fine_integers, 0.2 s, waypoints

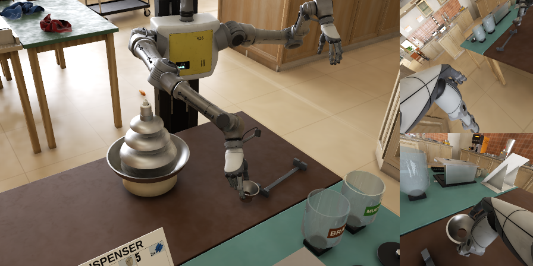R 884 -58 69, 24 28 -93, 77 -64 0, 40, tips 12 13 134, 17 90 135, 7 47 74, -11 43 65. L 386 576 292, 0 0 -100, -100 0 0, 104, tips 9 10 133, 25 -112 135, 7 -113 135, -11 -113 131. Base. Camera 1855 -613 1022, -78 30 -55, 35 94 2
88433,-5831,6915,-26632,-12434,-5180,3962,1236,1268,13410,1680,8960,13540,690,4740,7385,-1086,4338,6531,38606,57606,29234,22195,-22195,-2,10370,877,987,13311,2492,-11248,13484,653,-11252,13532,-1133,-11319,13130,0,0,0

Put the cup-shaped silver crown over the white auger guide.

88390,-5906,9458,-26629,-12436,-5169,2512,1236,2928,13220,1773,7409,13392,690,4741,7084,-1087,4447,6228,38557,57521,29296,22206,-22207,1,10370,877,987,13310,2493,-11248,13484,654,-11252,13532,-1133,-11319,13130,-12,84,0
